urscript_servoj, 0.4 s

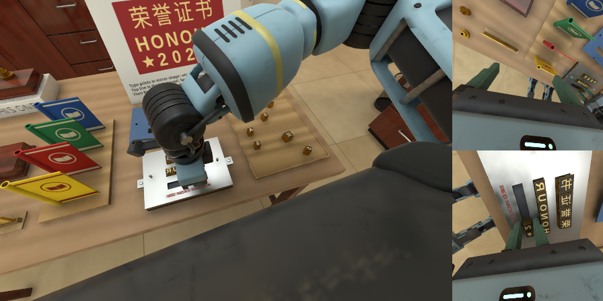R joints 137 14 -109 116 -84 70 13, 384 -14 37, 1 0 -100, 100 -7 1, 23. L joints 152 65 -97 109 -71 105 -123, 450 350 233, 0 0 -100, 20 -98 0, 110. Torso joints 340. Base. Head -20 58. Camera 200 -24 426, 49 -18 -85, -35 -94 0
servoj([2.3844, 0.2437, -1.9071, 2.0313, -1.4655, 1.2199, 0.2315]) # right
rq_move(201) # right
servoj([2.6530, 1.1294, -1.7009, 1.8983, -1.2438, 1.8283, -2.1430]) # left
rq_move(0) # left
set_torso([0.340])
set_base([0.000, 0.000, 0.0000])
set_head([-0.3535, 1.0150])

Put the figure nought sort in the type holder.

servoj([2.3988, 0.2495, -1.8890, 2.0339, -1.4439, 1.2349, 0.2256]) # right
rq_move(185) # right
set_base([0.000, 0.000, -0.0001])
set_head([-0.3523, 1.0142])
